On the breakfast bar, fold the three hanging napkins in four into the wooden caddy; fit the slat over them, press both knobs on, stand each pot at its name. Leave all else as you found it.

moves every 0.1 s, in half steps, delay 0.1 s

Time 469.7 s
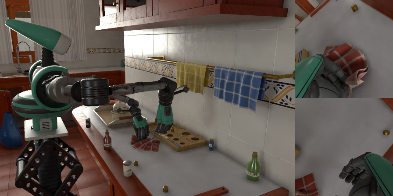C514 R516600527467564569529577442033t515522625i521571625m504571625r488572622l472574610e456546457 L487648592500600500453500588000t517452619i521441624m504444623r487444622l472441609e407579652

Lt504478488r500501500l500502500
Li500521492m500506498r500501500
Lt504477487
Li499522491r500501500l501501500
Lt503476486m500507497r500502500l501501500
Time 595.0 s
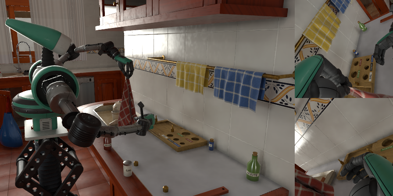C514 R492605572449518584586501551046t515516624i521577625m504578625r487578622l473580609e446579454 L472557612519598500414517548000t515453623i522448626m505452625r488453622l472451609e372523671

hold
hold
hold
hold
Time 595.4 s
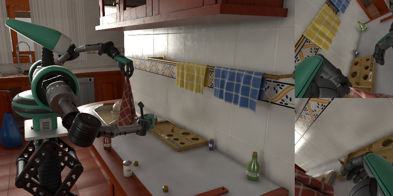C514 R492605572449518584586501551046t515516624i521577625m504578625r487578622l473580609e446579454 L472557612519598500414517548000t515453623i522448626m505452625r488453622l472451609e372523671

hold
hold
hold
hold
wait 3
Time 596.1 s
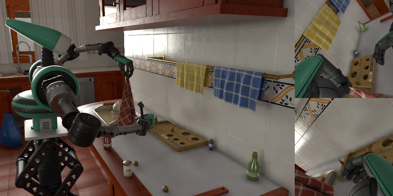C514 R492605572449518584586501551046t515516624i521577625m504578625r487578622l473580609e446579454 L472557612519598500414517548000t515453623i522448626m505452625r488453622l472451609e372523671

hold
hold
hold
hold
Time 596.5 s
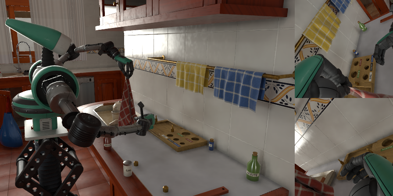C514 R492605572449518584586501551046t515516624i521577625m504578625r487578622l473580609e446579454 L472557612519598500414517548000t515453623i522448626m505452625r488453622l472451609e372523671

hold
hold
hold
hold
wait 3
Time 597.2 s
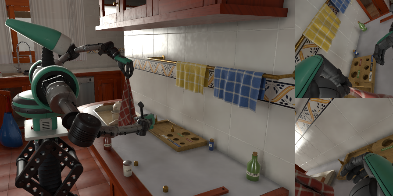C514 R492605572449518584586501551046t515516624i521577625m504578625r487578622l473580609e446579454 L472557612519598500414517548000t515453623i522448626m505452625r488453622l472451609e372523671

hold
hold
hold
hold
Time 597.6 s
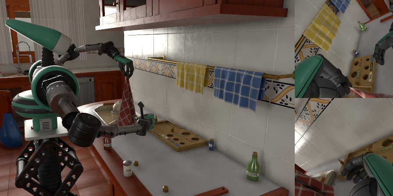C514 R492605572449518584586501551046t515516624i521577625m504578625r487578622l473580609e446579454 L472557612519598500414517548000t515453623i522448626m505452625r488453622l472451609e372523671

hold
hold
hold
hold
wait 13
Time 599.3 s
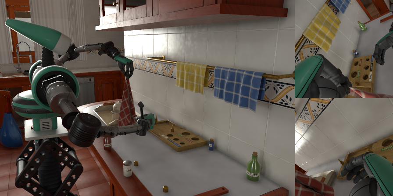C514 R492605572449518584586501551046t515516624i521577625m504578625r487578622l473580609e446579454 L472557612519598500414517548000t515453623i522448626m505452625r488453622l472451609e372523671

hold
hold
hold
hold
hold
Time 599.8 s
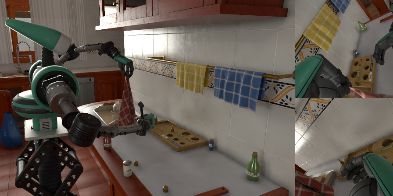C514 R492605572449518584586501551046t515516624i521577625m504578625r487578622l473580609e446579454 L472557612519598500414517548000t515453623i522448626m505452625r488453622l472451609e372523671

hold
hold
hold
hold
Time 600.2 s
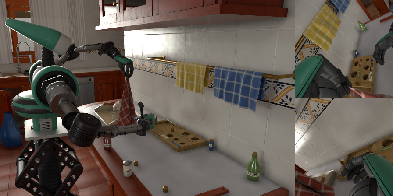C514 R492605572449518584586501551046t515516624i521577625m504578625r487578622l473580609e446579454 L472557612519598500414517548000t515453623i522448626m505452625r488453622l472451609e372523671

hold
hold
hold
hold
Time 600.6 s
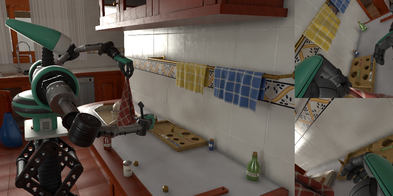C514 R492605572449518584586501551046t515516624i521577625m504578625r487578622l473580609e446579454 L472557612519598500414517548000t515453623i522448626m505452625r488453622l472451609e372523671

hold
hold
L497498499
L497498499501504502500
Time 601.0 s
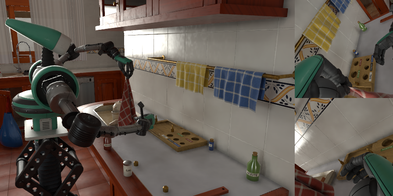C514 R492605572449518584586501551046t515516624i521577625m504578625r487578622l473580609e446579454 L472557612519598500414517548000t515453623i522448626m505452625r488453622l472451609e372523671

L497496499501508504500
L497494499501512504500
L496492500502516506500
L494492500501518508500
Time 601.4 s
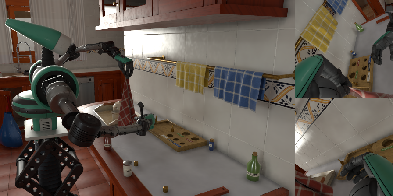C514 R492605572449518584586501551046t515516624i521577625m504578625r487578622l473580609e446579454 L471556612518598500416515552000t515453623i522448626m505452625r488453622l472451609e373523671

L493492498502520510500
L493490498503524507500
L493490498503526507500
L493490498503524507500
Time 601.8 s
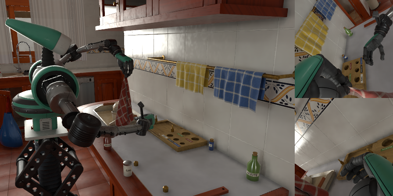C514 R492605572449518584586501551046t515516624i521577625m504578625r487578622l473580609e446579454 L470555612512599499424510564000t515453623i522448626m505451625r488453622l472451609e376525671

L493492498503524507500
L493494498503524507500
L494494496505522507500e518496491
L494494496505522507500
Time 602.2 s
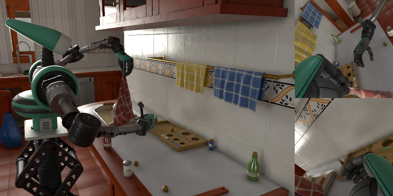C514 R492605572449518584586501551046t515516624i521577625m504578625r487578622l473580609e446579454 L468553612506600500436504577000t515453623i522448626m505451625r488453622l472451609e380526670

L492496496506524504500
L493500498506524504500
L493500498506524504500
L492500496506524504500
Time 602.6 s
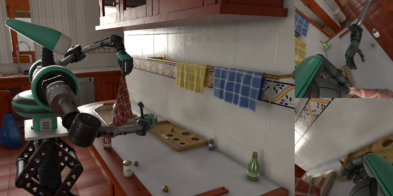C514 R492605572449518584586501551046t515516624i521577625m504578625r487578622l473580609e446579454 L466552611503600503449499586000t515453623i522448626m505451625r488453622l472451609e384525668

L492498496505522502500
L492498496505522502500e514496491
L492500496506524504500
L492500496506524504500
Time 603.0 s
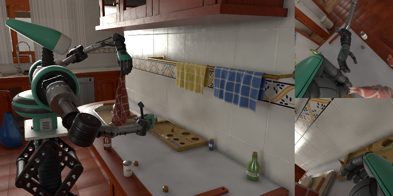C514 R492605572449518584586501551046t515516624i521577625m504578625r487578622l473580609e446579454 L465552611501600506464495593000t514453623i522448626m505451625r488453622l472451609e387526667

L493500498505524502500
L492500496505524502500t506467480
L492498496507524502500
L492498496507524502500
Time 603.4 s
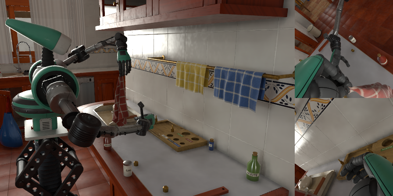C514 R492605572449518584586501551046t515516624i521577625m504578625r487578622l473580609e446579454 L463552610501599510481490598000t514452623i522448626m505451625r488453622l472451609e391526665

L492500496507524502500e512492487
L492500496507524502500
L492500496507524502500
L492498496507524502500
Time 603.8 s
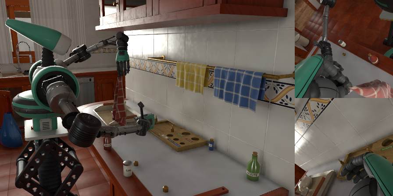C514 R492606572449518584586501551046t515516624i521577625m504578625r487578622l473580609e446579453 L462552610502599515499485599000t514452623i522448626m505451625r488453622l472451609e394525662

L490500497507524502500
L490500497507524502500
L492500496506524500500
L492500495506526500500
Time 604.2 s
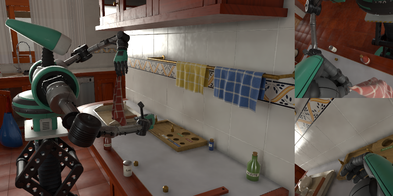C514 R492605572449518584586501551046t515516624i521577625m504578625r487578622l473580609e446579453 L460552609504598520516480597000t514452623i522448626m505451625r488453622l472451609e396525660

L492500496506524500500
L492500496506522500500e505494492
L495500498506518500500
L495498498504514499500
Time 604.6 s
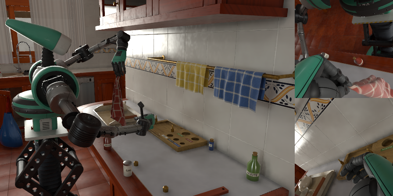C514 R492605572449518584586501551046t515516624i521577625m504578625r487578622l473580609e446579453 L459552609508597523532476592000t514451622i522447626m505450626r488453622l472451609e399524658

L496498500502510499500
hold
hold
hold
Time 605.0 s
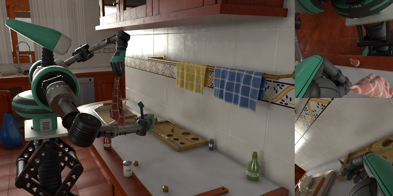C514 R492605572449518584586501551046t515516624i521577625m504578625r487578622l473580609e446579453 L458552608510597524539474588000t514451622i522448626m505449627r488453622l472451609e399524657

hold
hold
hold
hold
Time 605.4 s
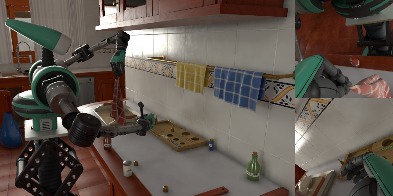C514 R492605572449518584586501551046t515516624i521577625m504578625r487578622l473580609e446579453 L458552608510597524539474588000t514451622i522448626m505449627r488453622l472451609e399524657

hold
hold
hold
hold
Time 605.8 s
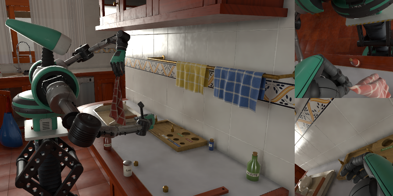C514 R492605572449518584586501551046t515516624i521577625m504578625r487578622l473580609e446579453 L458552608510597524539474588000t514451622i522448626m505449627r488453622l472451609e399524657

hold
hold
hold
hold
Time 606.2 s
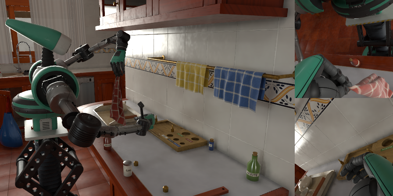C514 R492605572449518584586501551046t515516624i521577625m504578625r487578622l473580609e446579453 L458552608510597524539474588000t514451622i522448626m505449627r488453622l472451609e399524657

hold
hold
hold
hold
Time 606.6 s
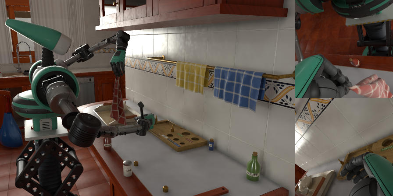C514 R492605572449518584586501551046t515516624i521577625m504578625r487578622l473580609e446579453 L458552608510597524539474588000t514451622i522448626m505449627r488453622l472451609e399524657

hold
hold
hold
hold
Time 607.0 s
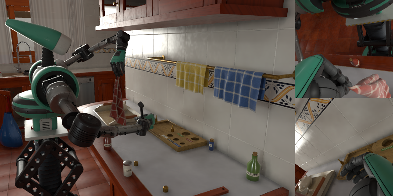C514 R492605572449518584586501551046t515516624i521577625m504578625r487578622l473580609e446579453 L458552608510597524539474588000t514451622i522448626m505449627r488453622l472451609e399524657

hold
hold
R491500503500498500500m500499500l500499500
R481500507501496502500t500502500i500498500m500498500r500498500
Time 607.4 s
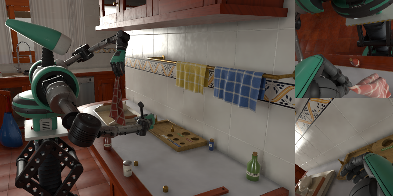C514 R492605572449518584586501551046t515516624i521577625m504578625r487578622l473580609e446579453 L458552608510597524539474588000t514451622i522448626m505449627r488453622l472451609e399524657

R465502515501494502500t500504500m500499500l500498500e492514501
R451502523501490502500t501512499i500494500m500498500r500496500l500496500e489524504
R445504529501488502500t500503500i500497500m500497500e490530508
R445504531501488502500t500508499i500495499r500496500l500496500e492532512
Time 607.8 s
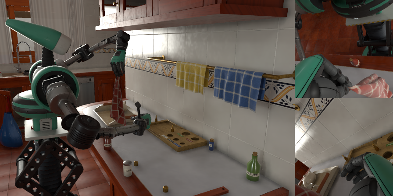C514 R485606575445517582583502555039t515521624i521575625m504576625r487576622l473578609e444582454 L458552608510597524539474588000t514451622i522448626m505449627r488453622l472451609e399524657

R447506535501488502500t499498501i500498500m500499500r500498500l500499500e492534514 L500500500
R449504536501488502500t499501500i500497500m500496500r500496500l500496500e498530518
R452506537499488503500t500499501e505524519
R452506537499486503500t500503500i500496500m500496500r500495500l500496500e510520522
